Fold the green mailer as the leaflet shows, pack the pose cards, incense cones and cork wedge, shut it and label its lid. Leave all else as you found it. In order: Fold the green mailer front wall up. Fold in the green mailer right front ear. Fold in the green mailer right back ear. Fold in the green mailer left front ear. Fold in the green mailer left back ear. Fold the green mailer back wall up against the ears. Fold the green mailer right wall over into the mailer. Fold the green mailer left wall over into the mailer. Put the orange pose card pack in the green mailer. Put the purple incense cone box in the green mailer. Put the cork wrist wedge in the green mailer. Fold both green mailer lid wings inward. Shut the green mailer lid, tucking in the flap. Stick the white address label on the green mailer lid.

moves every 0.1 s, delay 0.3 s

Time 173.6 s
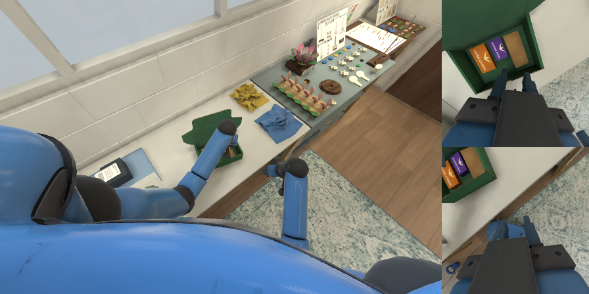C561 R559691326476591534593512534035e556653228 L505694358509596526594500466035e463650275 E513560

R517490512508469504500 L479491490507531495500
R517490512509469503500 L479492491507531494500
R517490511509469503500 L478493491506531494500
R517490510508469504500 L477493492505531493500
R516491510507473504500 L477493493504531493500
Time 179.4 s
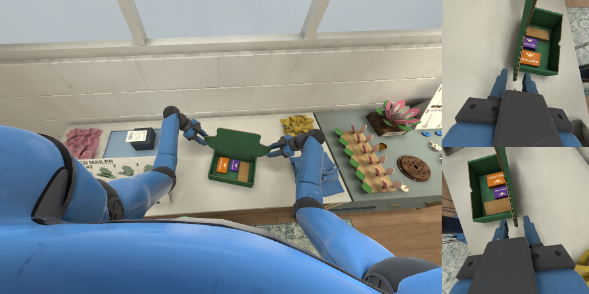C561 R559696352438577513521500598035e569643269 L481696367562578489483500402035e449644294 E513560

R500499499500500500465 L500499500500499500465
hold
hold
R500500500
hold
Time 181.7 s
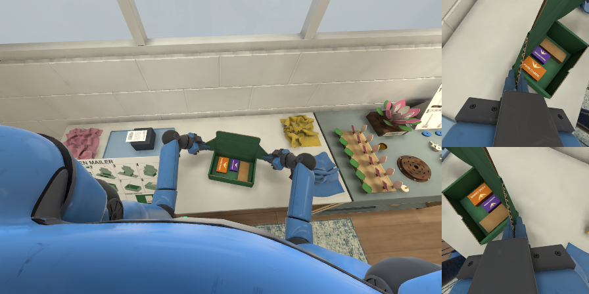C561 R555697344459575551574495567006e558653235 L482697358557575532544505410006e451653257 E513560

R493502495504518501500 L506502492503482497500
R492503495504518501500 L506502492503483497500
R492503495504517502500 L506503492503483497500
R492503496505517502500 L506503492504483497500
R492503496505517502500 L506504492504483496500
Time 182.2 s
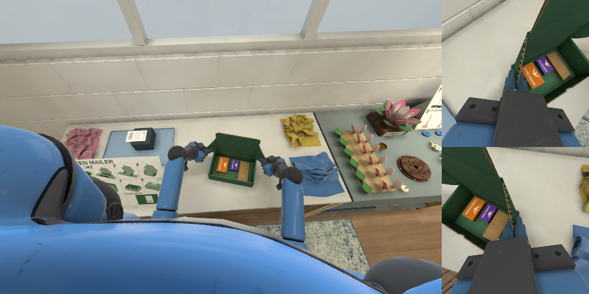C561 R551698341478571567592493538006e556653221 L484698354546571554572507431006e450653241 E513560

R492504496505517502500 L506504493504483495500
R492504497506516502500 L506505493504484495500
R492504497507515502500 L506505493505485495500
R493504497507515503500 L506505493505485495500
R493505497507514503500 L505506494505486495500
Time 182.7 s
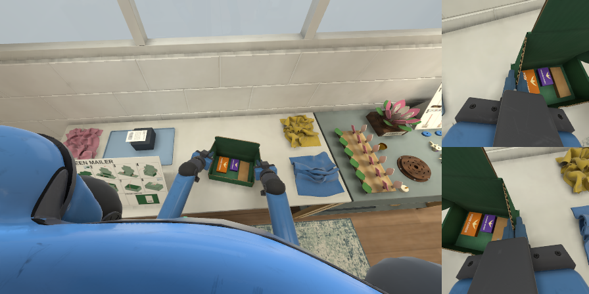C561 R547699338499563578600495505006e559652214 L487699350529562572591505459006e443651233 E513560

R494506497508513502500 L505506494506488495500
R495507497510511502500 L504508494508490494500
R496508496512509501500 L503509494511491494500
R497509496513506500500 L501510494513494495500
R499509496514502498500 L499510495514499497500
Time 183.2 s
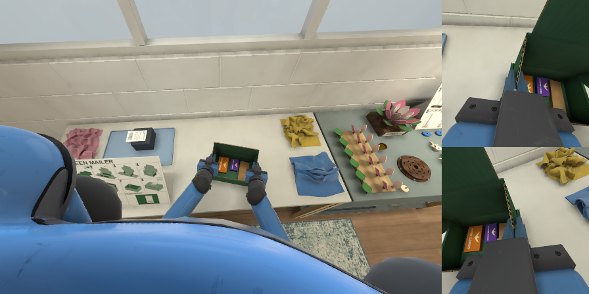C561 R543702336518550585598501479006e562652216 L490702347514550585599499484006e437650234 E513560

R501509495514498496500 L498511496514503499500
R502510495513495494500 L497511496514505501500
R502509495511494493519 L497511496513506502500
R501506497507496495500 L498507497508504501500
hold
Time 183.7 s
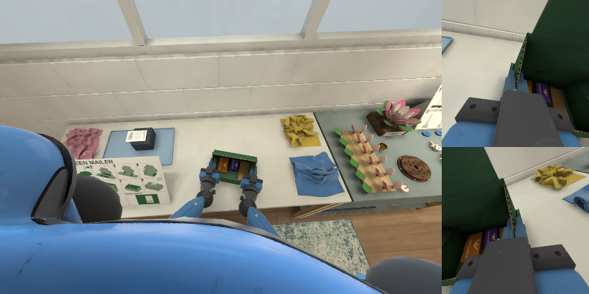C561 R542707334522525594597504476006e562652218 L490707344514525596599497486006e437651236 E513560

L500501500
R500500499
R498497483
R496492464498500498504
R504489461495501494500
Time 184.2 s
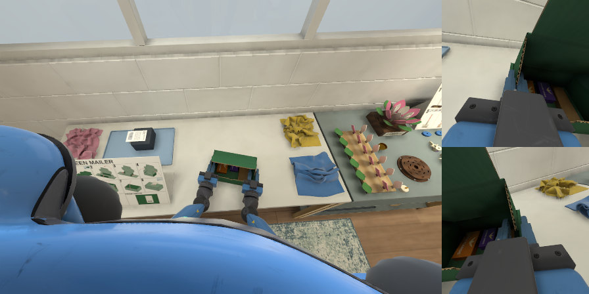C561 R543709333519516597598500481025e562653219 L489709343519515597598500481006e438651237 E513560

R515486470491502490504
R520484480489501488500
R520483488489500487504
R516481495489498487500
R512479501488496488504
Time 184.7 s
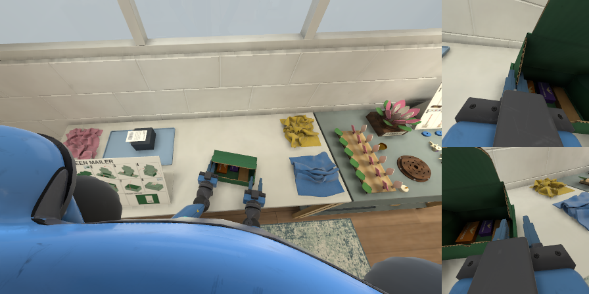C561 R546704317523523595597487480033e574648205 L489709343519516597598500481006e438651237 E513560

R509477507488494488500
R506476510489492489503
R506476511489491489500
R506476512489491489504
R505475512489492489500
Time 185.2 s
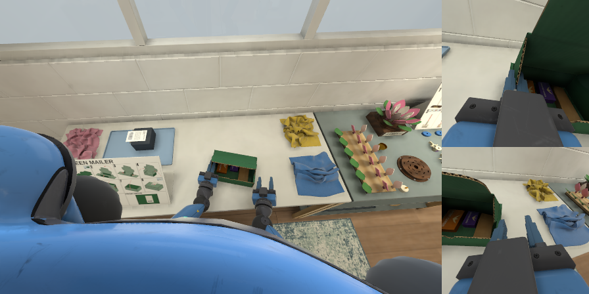C561 R553692317523538589592461493044e572645195 L489709343519515597598500481006e438651237 E513560

R505476511488492489503
R504477511488491490500
R502478511489490490504
R495481511490490489500
R487486511490490489503
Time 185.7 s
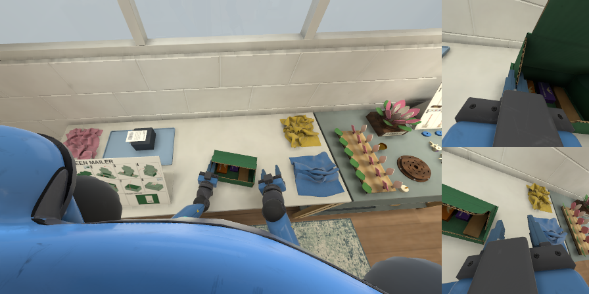C561 R556679323518553583582445517051e563647197 L489709343519516597598500481006e438651237 E513560

R478491511490489490500
R471495511491488491503
R467497512491488490500
R467497512491489490503
R467497511491488491500
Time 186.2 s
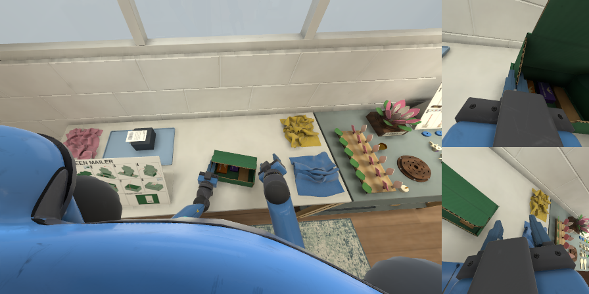C561 R549670328514565575563436544061e562651211 L489709343519516597598500481006e438651237 E513560

R468497511491488491503
R468496511491488491500
R468497511491488491503
R468497511491488491500
R469497511492489491500
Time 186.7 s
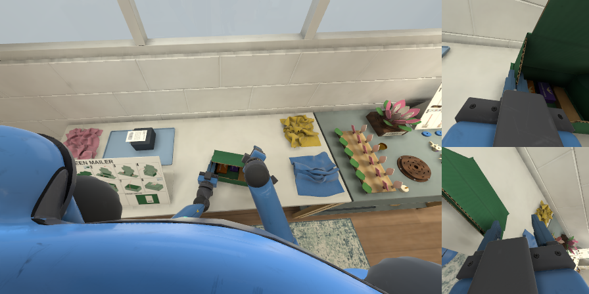C561 R531669335511574566538436566067e556653230 L489709343519516597598500481006e438651237 E513560

R479497507495493494500
R492499502498497498500
hold
hold
hold
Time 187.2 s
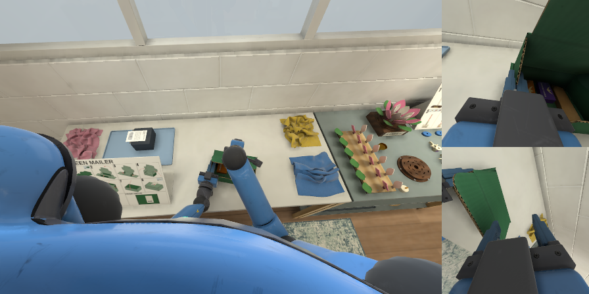C561 R516667339512581558515441579070e548652243 L489709343519516597598500481006e438651237 E513560

hold
R500500501
R500500502
hold
hold
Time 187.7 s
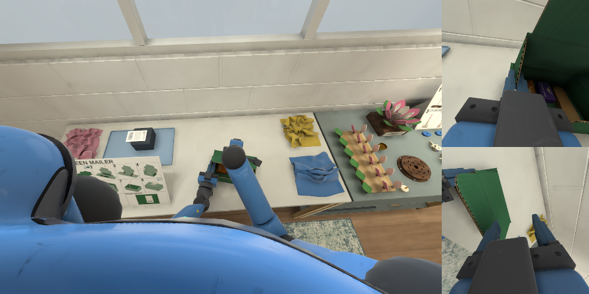C561 R516667339511581558515441579070e548652243 L489709343519516597598500481006e438651237 E513560

R499507492
R497514485499500500500
R496519483495500501500
R497521484492500502500
R498525488490500502500
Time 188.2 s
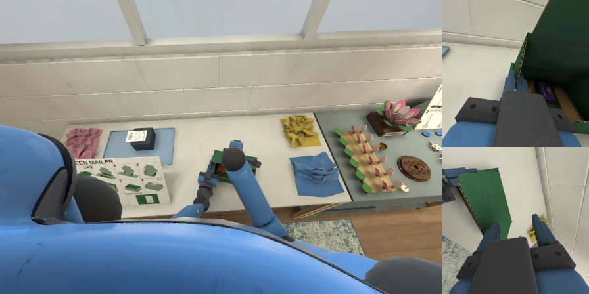C561 R516671336511581557515442580070e549652240 L489709343519516597598500481006e438651237 E513560

R499530493489500502500
R500531499490500502500
R501530503490500502500
R501526507491500502500
R502522510492500502500
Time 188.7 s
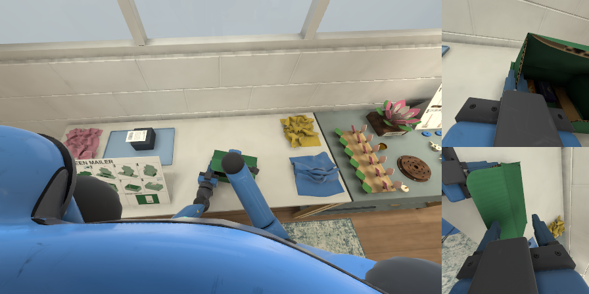C561 R514684331508590542517457589069e550652240 L489709343519516597598500481006e438651237 E513560

R503521512493500501500
R503519512494500501500
R502512508
hold
R501501501
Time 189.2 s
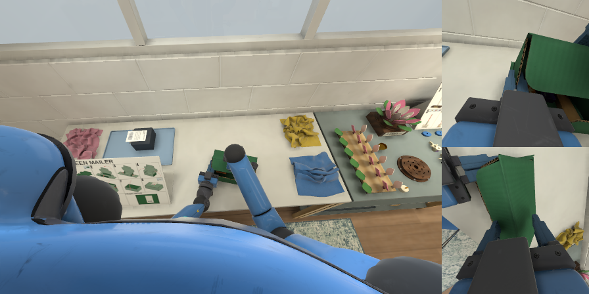C561 R515696336505596527518472594070e547651249 L489709343519516597598500481006e438651237 E513560

R501500501500500500472
hold
R500500501501500499500
hold
hold
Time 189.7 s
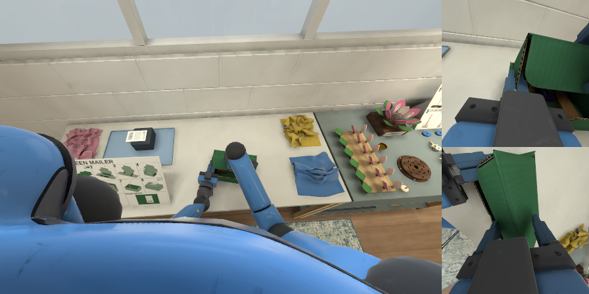C561 R516697337505596526518474595071e547650250 L489709343518516597598500482006e438651237 E513560

hold
hold
hold
hold
hold
